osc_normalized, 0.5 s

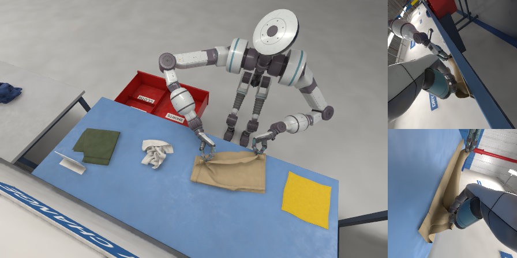R 787 -177 867, 94 12 -33, -12 99 3, 0, tips 21 53 151, 29 71 154, 6 68 153. L 612 152 851, 99 13 0, -13 99 0, 0, tips 24 -54 151, 31 -71 155, 6 -62 151. Base. Camera 1278 -48 2011, -50 -21 -84, -36 93 -2

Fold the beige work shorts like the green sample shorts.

[-0.006, 0.001, -0.003, 0.003, 0.010, -0.012, 1.00, 0.000, 0.000, 0.000, 0.000, -0.011, -0.003, 0.000, 0.000, 0.000, -0.006, -0.002, -0.010, 0.000, 0.000, 0.000, 1.00, 0.000, 0.000, 0.000, 0.000, 0.000, 0.000, 0.000, 0.000, 0.000, 0.000, 0.000, 0.000]
